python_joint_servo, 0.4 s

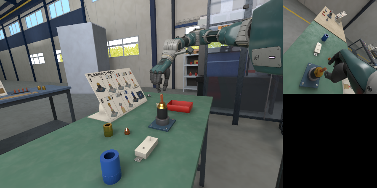R joints 106 62 -113 127 82 -39 11, 441 -84 1042, 4 3 -100, 54 84 5, 14, tips 15 27 124, 15 67 126, 6 43 74, -10 40 66, -21 39 60. Torso joints 758. Base. Camera 395 530 1176, 22 -94 -24, -97 -21 -6
arm.servo_j([1.843, 1.076, -1.972, 2.222, 1.437, -0.686, 0.187])
arm.gripper.move(0.014)
arm.move_thumb(0.015, 0.027, 0.124)
arm.move_index(0.015, 0.067, 0.126)
arm.move_middle(0.006, 0.043, 0.074)
arm.move_ring(-0.010, 0.040, 0.066)
arm.move_little(-0.021, 0.039, 0.060)
torso.move(0.758)
base.move(0.000, 0.000, 0.000)

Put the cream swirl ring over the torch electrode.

arm.servo_j([1.847, 1.075, -1.967, 2.222, 1.445, -0.691, 0.185])
arm.gripper.move(0.021)
arm.move_thumb(0.015, 0.020, 0.125)
arm.move_index(0.015, 0.076, 0.127)
arm.move_middle(0.005, 0.044, 0.081)
